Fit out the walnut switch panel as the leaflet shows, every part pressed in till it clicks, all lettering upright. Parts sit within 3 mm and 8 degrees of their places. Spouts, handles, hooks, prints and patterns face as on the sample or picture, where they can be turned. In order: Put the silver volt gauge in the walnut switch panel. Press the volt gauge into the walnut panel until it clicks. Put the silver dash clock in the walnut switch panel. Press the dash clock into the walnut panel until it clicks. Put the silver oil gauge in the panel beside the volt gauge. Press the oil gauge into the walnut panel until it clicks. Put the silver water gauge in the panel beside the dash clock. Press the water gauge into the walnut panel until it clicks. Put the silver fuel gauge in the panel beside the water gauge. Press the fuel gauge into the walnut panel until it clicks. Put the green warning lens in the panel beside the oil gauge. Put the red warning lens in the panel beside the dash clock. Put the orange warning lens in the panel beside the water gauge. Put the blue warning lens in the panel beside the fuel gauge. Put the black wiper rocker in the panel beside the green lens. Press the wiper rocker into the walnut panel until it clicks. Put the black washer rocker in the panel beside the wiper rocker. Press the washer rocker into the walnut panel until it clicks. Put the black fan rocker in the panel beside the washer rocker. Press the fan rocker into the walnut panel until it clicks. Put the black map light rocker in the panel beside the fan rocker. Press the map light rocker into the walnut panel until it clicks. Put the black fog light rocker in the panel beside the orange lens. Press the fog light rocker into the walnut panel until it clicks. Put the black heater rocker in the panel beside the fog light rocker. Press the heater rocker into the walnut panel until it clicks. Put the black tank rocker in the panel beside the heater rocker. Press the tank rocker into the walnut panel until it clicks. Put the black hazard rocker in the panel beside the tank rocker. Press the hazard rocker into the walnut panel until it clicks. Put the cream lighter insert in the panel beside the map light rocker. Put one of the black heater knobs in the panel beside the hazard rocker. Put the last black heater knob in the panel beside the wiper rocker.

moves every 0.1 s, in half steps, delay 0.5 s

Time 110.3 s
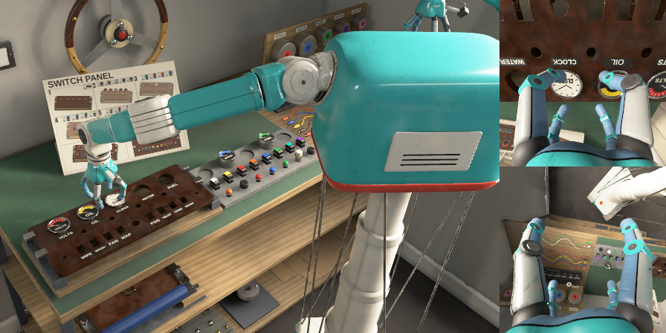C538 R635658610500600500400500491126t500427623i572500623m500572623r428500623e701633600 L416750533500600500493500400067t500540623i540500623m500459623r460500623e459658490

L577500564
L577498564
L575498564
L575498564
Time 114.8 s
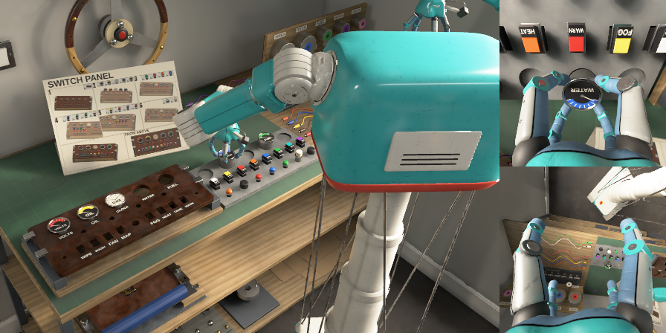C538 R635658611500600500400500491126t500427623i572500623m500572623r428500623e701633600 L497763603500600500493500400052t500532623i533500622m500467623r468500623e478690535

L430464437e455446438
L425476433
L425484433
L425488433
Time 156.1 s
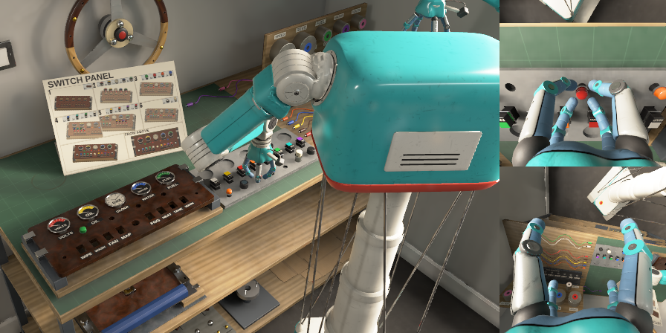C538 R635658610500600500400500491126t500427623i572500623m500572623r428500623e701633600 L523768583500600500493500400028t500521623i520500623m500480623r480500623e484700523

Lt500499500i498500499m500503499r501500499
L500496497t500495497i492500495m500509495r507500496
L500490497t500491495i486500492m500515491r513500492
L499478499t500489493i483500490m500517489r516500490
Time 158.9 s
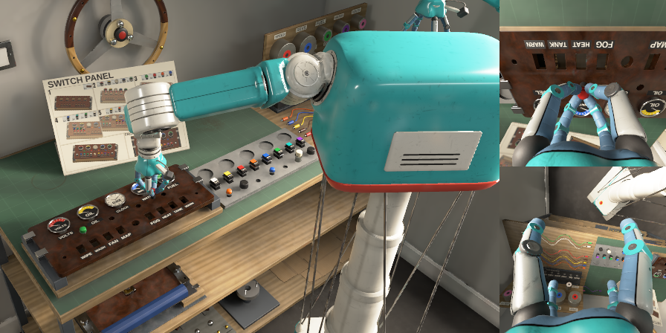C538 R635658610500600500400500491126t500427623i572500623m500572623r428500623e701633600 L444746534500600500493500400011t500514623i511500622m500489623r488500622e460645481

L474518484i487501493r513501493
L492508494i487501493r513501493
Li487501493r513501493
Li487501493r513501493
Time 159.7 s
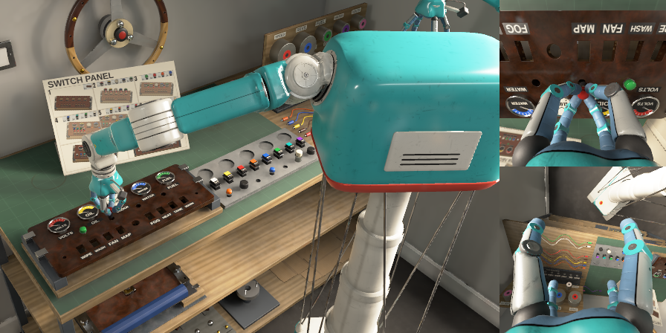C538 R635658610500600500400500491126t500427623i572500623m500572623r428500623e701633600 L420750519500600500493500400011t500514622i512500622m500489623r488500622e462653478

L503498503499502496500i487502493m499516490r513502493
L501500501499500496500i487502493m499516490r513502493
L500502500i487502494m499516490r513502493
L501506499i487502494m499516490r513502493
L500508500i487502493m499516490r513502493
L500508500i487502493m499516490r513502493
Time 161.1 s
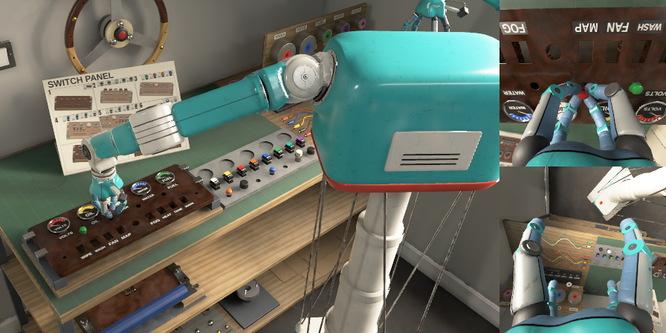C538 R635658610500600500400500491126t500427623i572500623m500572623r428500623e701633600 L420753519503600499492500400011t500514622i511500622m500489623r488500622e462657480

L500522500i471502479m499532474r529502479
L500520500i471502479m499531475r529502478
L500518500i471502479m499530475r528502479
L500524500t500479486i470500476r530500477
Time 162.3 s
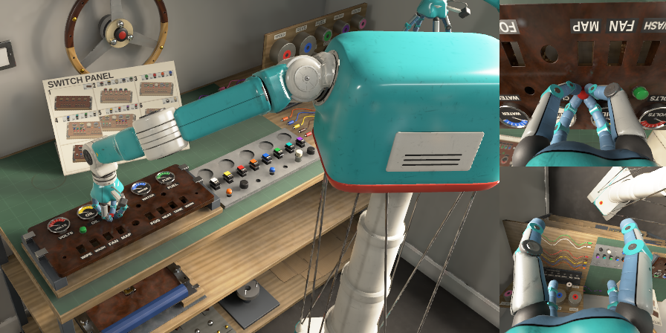C538 R635658610499600500400499491126t500427623i572500623m500572623r428500623e701633600 L420757519502600500492500400010t500513622i512500622m500490622r489500622e463661481

L500492500
hold
L500492500
hold
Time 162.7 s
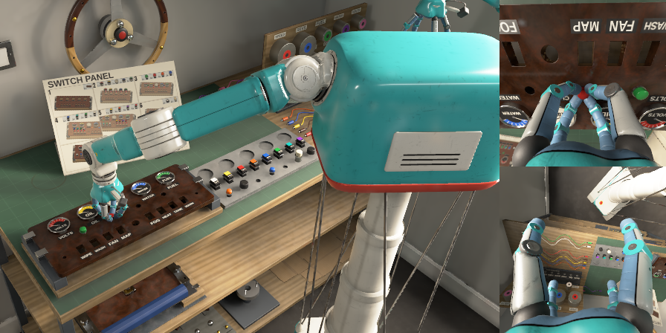C538 R635658610500600500400500491126t500427623i572500623m500572623r428500623e701633600 L420757519502600500492500400010t500513622i512500622m500490622r489500622e463660481

hold
L500494500t500483489i476500483m500524483r524500483
L500496500t500494497i491500495m500509495r509500495
Lt500501500i501500500m500499500r499500500
L501492499t500502500i502500500m500498500r498500500
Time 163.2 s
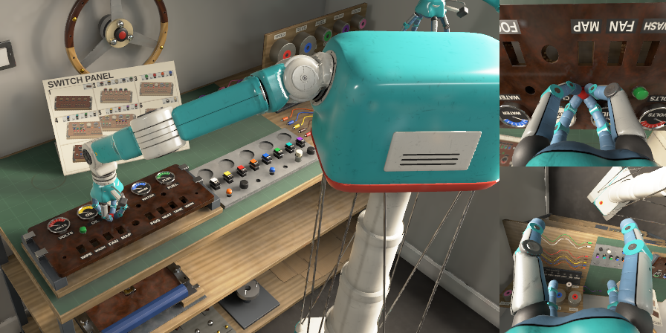C538 R634658610500600500400500491126t500427623i572500623m500572623r428500623e701633600 L420757519503600500492500400010t500513622i512500622m500490622r489500622e463660481

L507474502t500502500i502500500m500497500r497500500
L520460509t500503500i503500500m500496500r496500500
L549466523t500504500i505500500m500493500r494500500
L577480537i505500500m500493500
L589492545m500495501r496500501
L591498546
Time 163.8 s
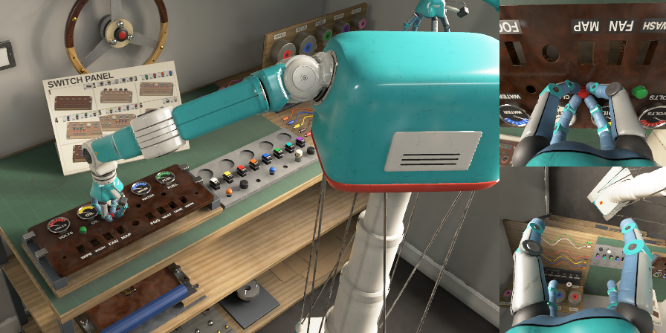C538 R634658610500600500400500491126t500427623i572500623m500572623r428500623e701633600 L420756519503600500492500400015t500516623i514500623m500488622r486500622e462659481

L589498545500500500500
L588498546501500501500m500499500
L588498546
L588498546500498500500i501500500
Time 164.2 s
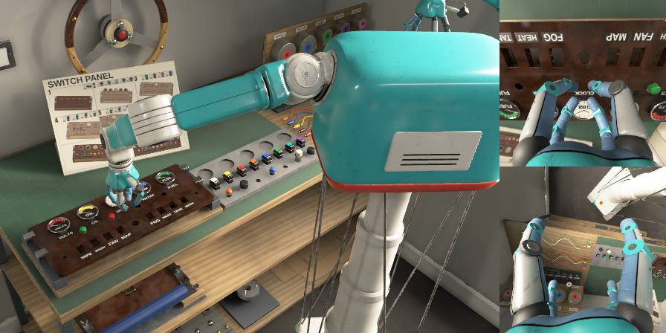C538 R635658610500600500400500491126t500427623i572500623m500572623r428500623e701633600 L432750526502600499492500400025t500520623i519500623m500482622r481500622e461651478

L588498546
L588498546
L588498546501500501500
L588498546
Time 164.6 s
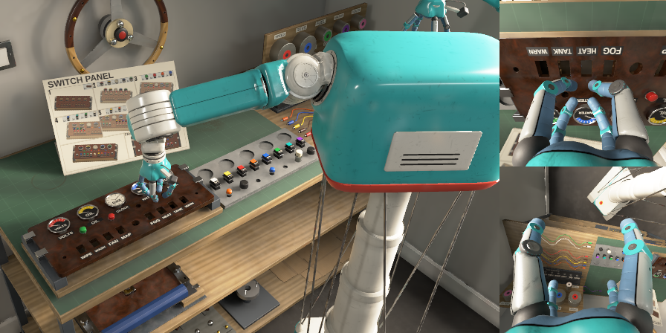C538 R635658610500600500400500491126t500427623i572500623m500572623r428500623e701633600 L452750537501600500492500400027t500520623i520500623m500480623r480500623e460650481

L588498546
L586502548
L582516546
L574532540501500501500
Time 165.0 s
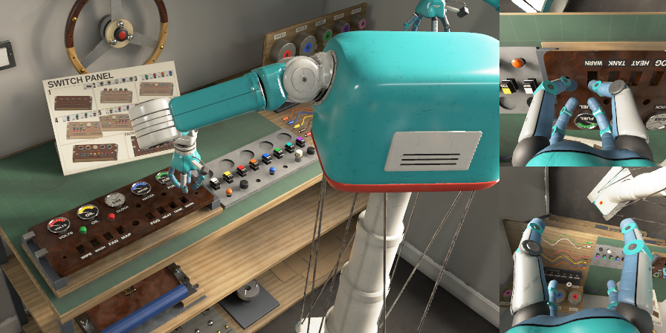C538 R635658610500600500400500491126t500427623i572500623m500572623r428500623e701633600 L471750547501600500492500400028t500520623i521500623m500479623r480500623e460657485

L550546527
L525550512
L508534503
L501514499
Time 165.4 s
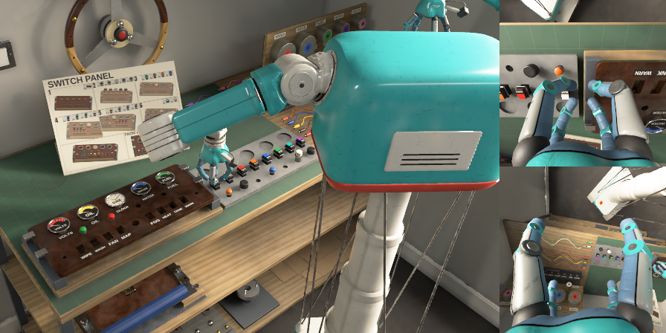C538 R635658610500600500400500491126t500427623i572500623m500572623r428500623e701633600 L491751558500600500492500400028t500520623i521500623m500479623r480500623e463671494

hold
hold
hold
L497510500
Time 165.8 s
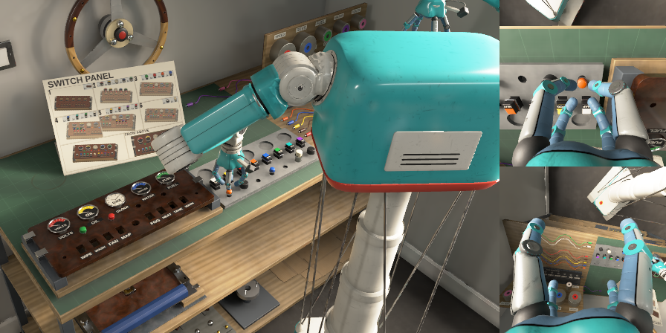C538 R635658610500600500400500491126t500427623i572500623m500572623r428500623e701633600 L500761563499600500493500400028t500520623i521500623m500479623r480500623e469685501

L497522500
L497524500499498499500
L499520499
L500510500500500500500
hold
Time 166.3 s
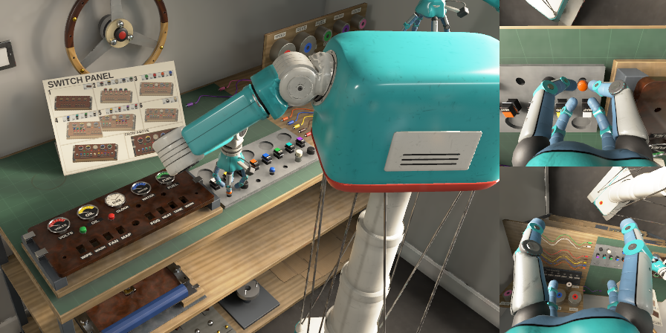C538 R635658610500600500400500491126t500427623i572500623m500572623r428500623e701633600 L500762563500600500492500400028t500520623i521500623m500479623r480500623e470686501

L501498499
hold
hold
hold
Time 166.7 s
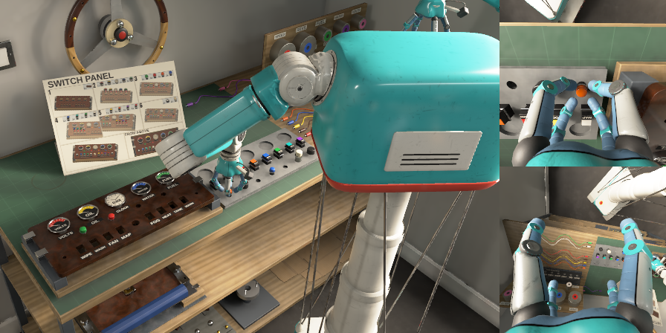C538 R635658610500600500400500491126t500427623i572500623m500572623r428500623e701633600 L500767563500600500493500400028t500520623i521500623m500479623r480500623e472688501

Lt500496500i496500500m500505500r505500500
L500500497
Lt500496500m500505500r505500500
Lt500496500i496500500m500505500r505500500
Lt500496500i496500500m500505500r505500500
Lt500496500i496500500m500505500r506500500
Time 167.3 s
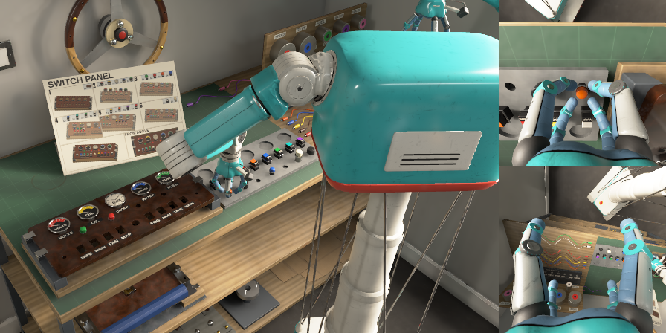C538 R635658610500600500400500491126t500427623i572500623m500572623r428500623e701633600 L500768563500600500493500400027t500520623i521500623m500479623r480500623e472688501

Lt500499500i496500500m500501499r506500499
L500496500t500498499i497500499m500504498r504500498
L500490500t500493496i491500495m500511494r510500494
L500480500t500489494i485500491m500516491r515500491
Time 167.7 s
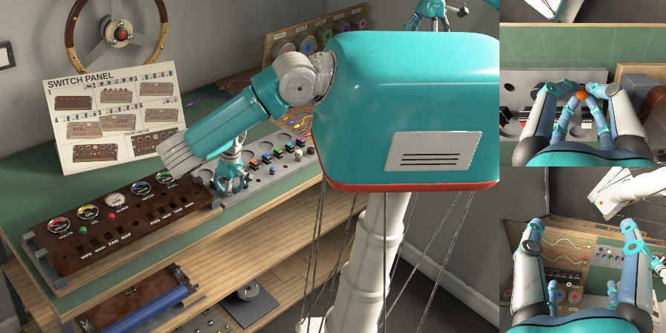C538 R635658610500600500400500491126t500427623i572500623m500572623r428500623e701633600 L500768563500600500493500400015t500514623i516500623m500486623r486500624e472688501

L499462499t500489494i484500491m500517491r516500490
L496444496
L486428491
L475420485
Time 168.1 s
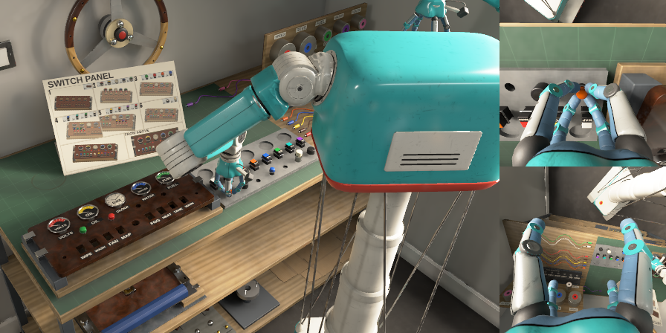C538 R635658610500600500400500491126t500427623i572500623m500572623r428500623e701633600 L500768563500600500493500400014t500513623i515500623m500487623r488500624e472688501

L454432475i486500492r514500492
L432456466
L419478461
L413492458
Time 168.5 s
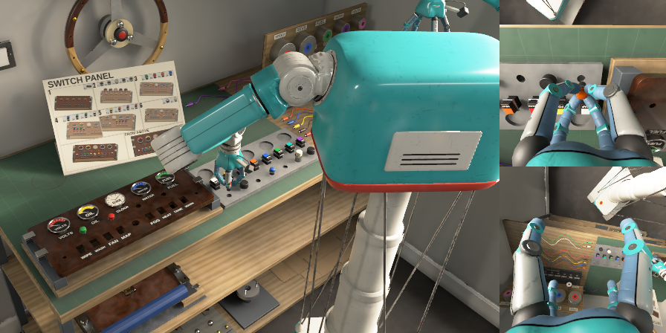C538 R635658610500600500400500491126t500427623i572500623m500572623r428500623e701633600 L498756563500600500493500400011t500512623i513500622m500488623r490500622e468682500

L413498458
L413498458
L413498458
L413498458e501464475
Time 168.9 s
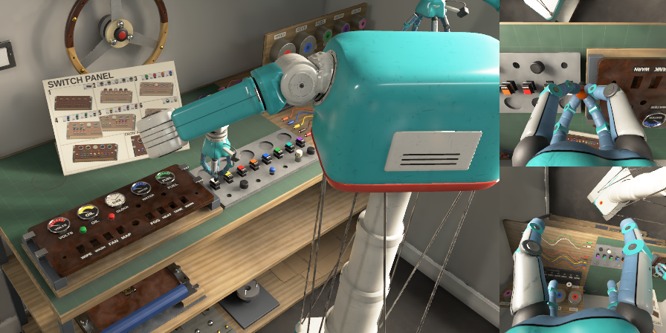C538 R635658610500600500400500491126t500427623i572500623m500572623r428500623e701633600 L487746557500600500493500400011t500512623i514500622m500488623r489500622e462670495

L412498459
L413498458
L412500459
L418504462
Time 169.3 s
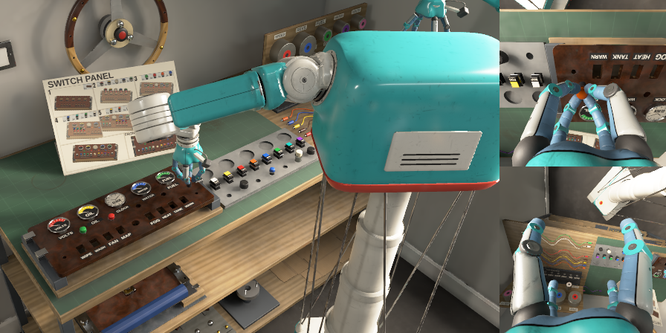C538 R635658610500600500400500491126t500427623i572500623m500572623r428500623e701633600 L468746548500600500493500400011t500512623i514500622m500488623r489500622e459655487

L434516469
L455522479500500503500
L478516488
L493508496
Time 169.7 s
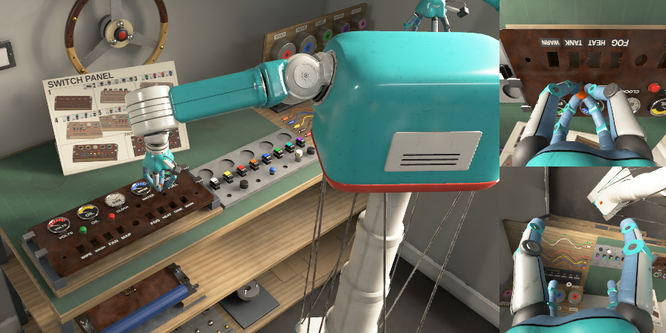C538 R635658610500600500400500491126t500427623i572500623m500572623r428500623e701633600 L448746539500600500493500400011t500512623i514500622m500488623r489500622e459648483

hold
L501498499
hold
hold
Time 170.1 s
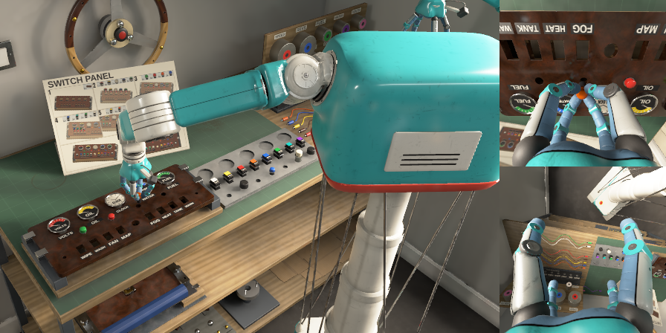C538 R634658610500600500400500491126t500427623i572500623m500572623r428500623e701633600 L436749533499600500493500400011t500512623i514500622m500488623r489500622e460650481

L501502499501500499500t500489494m501516491r514501493
L503508500503500497500
L501510499
L501508499
L501508499
L500508500
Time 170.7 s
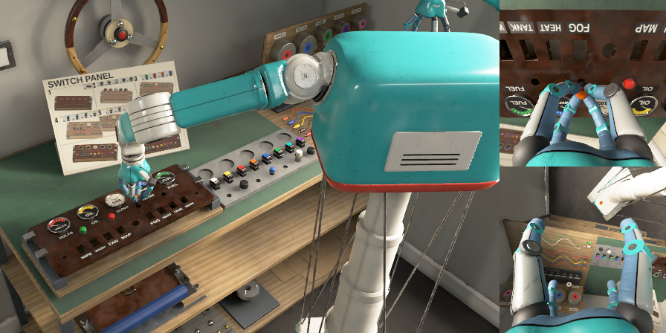C538 R635658610500600500400500491126t500427623i572500623m500572623r428500623e701633600 L435750533499600500493500400011t500512623i514500622m500488623r489500622e460651481

hold
L501500499i485501492m501516491r514501492
Li485501492m501516491
Li485501492m501516491r515501492
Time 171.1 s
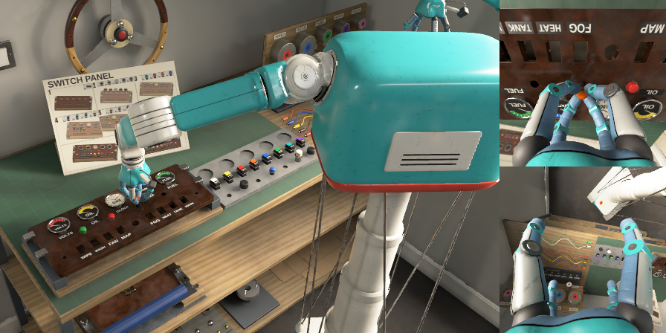C538 R635658610500600500400500491126t500427623i572500623m500572623r428500623e701633600 L436752533500600501493501400011t500512623i513500622m500488623r489500623e461653481

L500500497t500487492i482501490m501520488r518501489
L500508497t500480487i473501481m501529479r527501480
L500518500t500478484i470501477m501532475r530501476
L500520500i470501477m501531476r530501477
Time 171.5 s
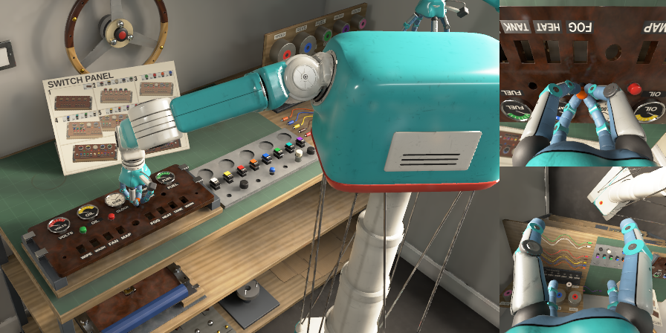C538 R635658610500600500400500491126t500427623i572500623m500572623r428500623e701633600 L436754533500600501493501400011t500512623i513500622m500488623r489500623e461655481

L500518497i470501477m501531475
L500520497i470501478m501531476r529501478
L500524497t500479486r530500476
hold
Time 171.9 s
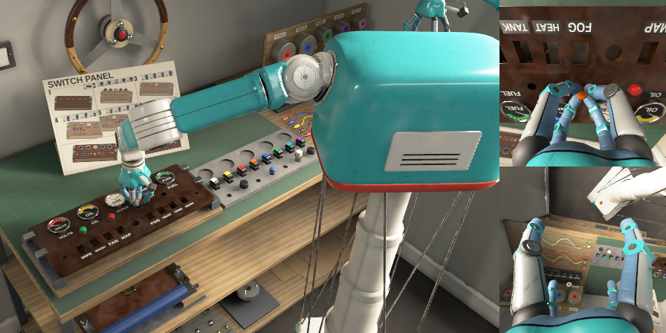C538 R635658610500600500400500491126t500427623i572500623m500572623r428500623e701633600 L436755533500600501493501400010t500512622i513500622m500489623r490500622e461655481

hold
L500512497
L500504497
L501502499
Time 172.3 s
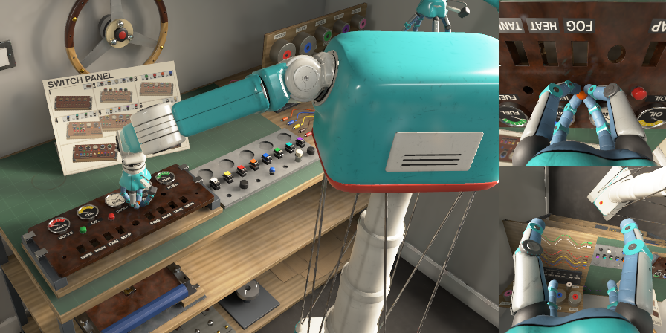C538 R635658610499600500400499491126t500427623i572500623m500572623r428500623e701633600 L436757533499600502493502400009t500512622i513500622m500489622r490500622e462658482

hold
L501502499500500500500
hold
L501500499
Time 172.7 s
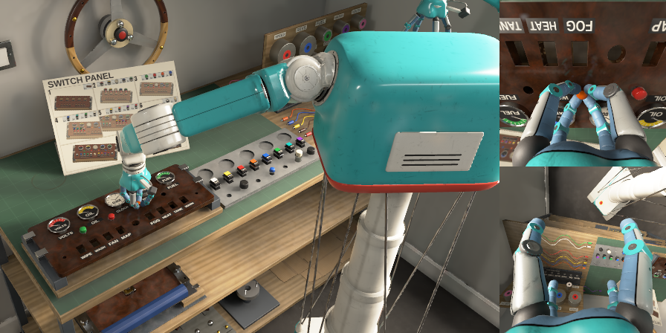C538 R635658610499600500400499491126t500427623i572500623m500572623r428500623e701633600 L436757533500600502493502400009t500512622i513500622m500489622r490500622e462658482

L501496499
L501492499
hold
hold
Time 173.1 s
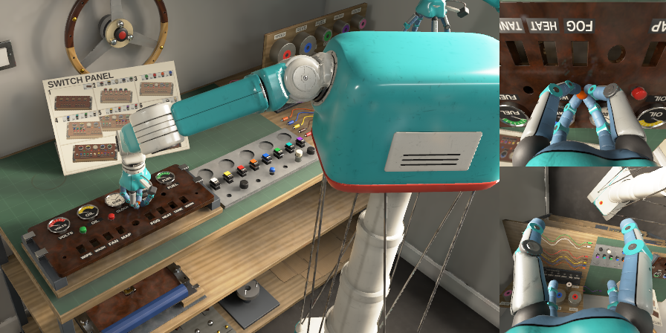C538 R635658610500600500400500491126t500427623i572500623m500572623r428500623e701633600 L436757533500600502493502400010t500512622i513500622m500489622r490500622e462658482

hold
L501494499t500488494i483500491m500518490r517500490
L501496499t500501500i499500500m500501500r501500500
Lt500501500i501500500m500499500r499500500
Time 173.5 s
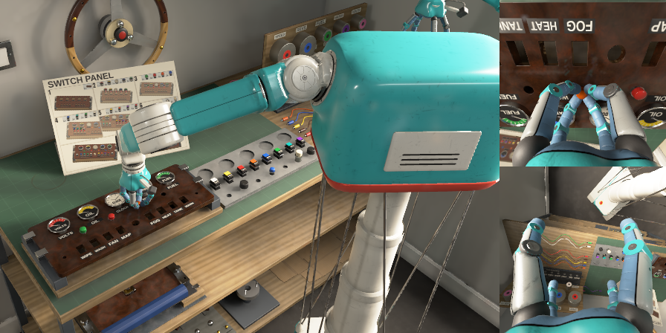C538 R634658610500600500400500491126t500427623i572500623m500572623r428500623e701633600 L436757533500600502493502400010t500512622i513500622m500489622r490500622e462657481

L501494499t500502499i502500499m500498499r498500499
L510476505t500503499i503500499m500497499r497500499
L522458512t500506500i506500500m500493499r493500499
L552464528i504500501m500494500r493500500
L578480545t500503501i503500501r495500501
L589492553m500498501
L592496556
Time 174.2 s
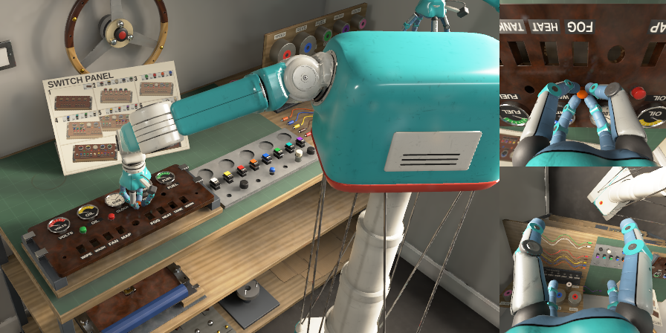C538 R634658610500600500400500491126t500427623i572500623m500572623r428500623e701633600 L436756533500600502493502400015t500515622i515500622m500486623r486500623e462657481

L590498555500500500500i501500500
L591500552t500501500
L592500553
L590498555
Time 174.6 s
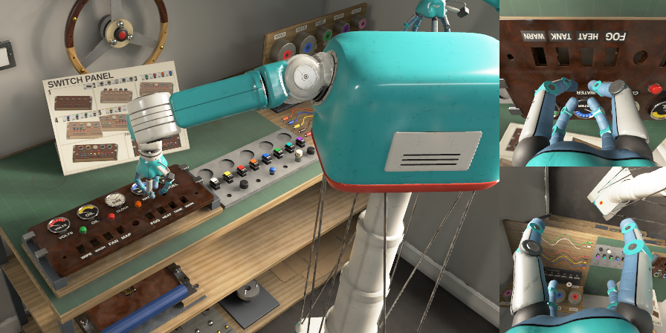C538 R635658610500600500400500491126t500427623i572500623m500572623r428500623e701633600 L449750541500600502493502400026t500520623i519500623m500480623r480500623e460652482

L590500555
L589502553
L589504553
L590508555
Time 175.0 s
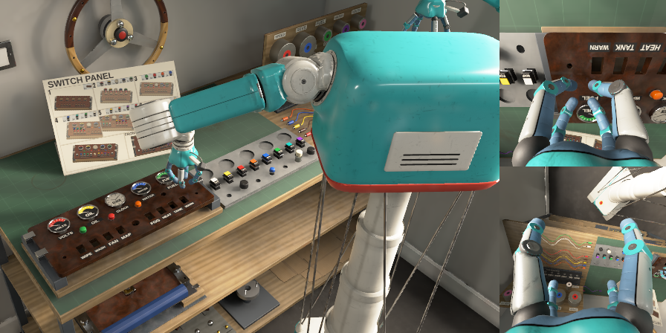C538 R635658610500600500400500491126t500427623i572500623m500572623r428500623e701633600 L469750553500600501493501400028t500521623i520500623m500480623r480500623e460660488

L590510555
L589512553
L589514553499500501500
L589516553
